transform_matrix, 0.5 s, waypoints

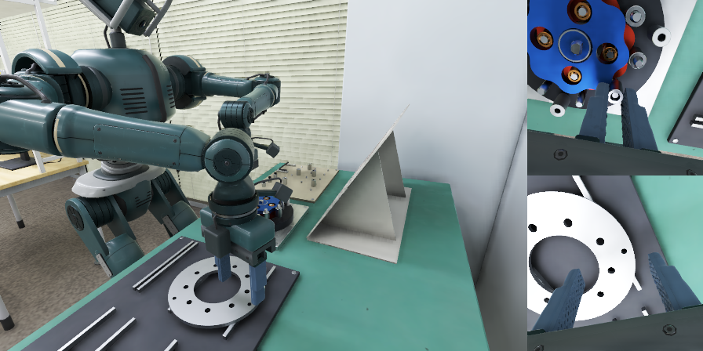R 576 -284 54, 0 0 -100, 97 -26 0, 65. L 427 -45 64, -1 -2 -100, 0 -100 2, 15. Base. Camera 780 -574 363, -44 82 -35, 89 46 -3
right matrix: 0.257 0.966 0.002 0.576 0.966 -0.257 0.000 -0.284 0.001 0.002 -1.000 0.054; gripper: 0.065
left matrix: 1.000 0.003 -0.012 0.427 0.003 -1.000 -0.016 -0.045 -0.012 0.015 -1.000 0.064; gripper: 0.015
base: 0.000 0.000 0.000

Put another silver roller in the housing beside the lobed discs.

left matrix: 1.000 0.003 -0.011 0.427 0.003 -1.000 -0.016 -0.044 -0.011 0.016 -1.000 0.057; gripper: 0.008
